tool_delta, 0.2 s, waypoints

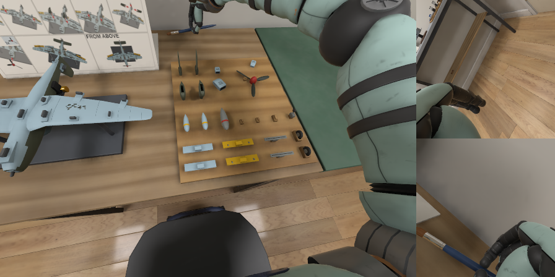R -36 295 542, -29 96 -5, -33 -5 94, 0, tips 15 29 90, 16 45 92, 5 37 56. L -544 388 -197, 4 98 -21, 100 -4 2, 81, tips 13 10 103, 18 -89 104, 3 -90 105. Base. Camera 1157, 6 90 42, 100 -7 0

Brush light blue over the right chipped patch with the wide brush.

R494490491501495500501t500502499i500497498m500500500 B500500500
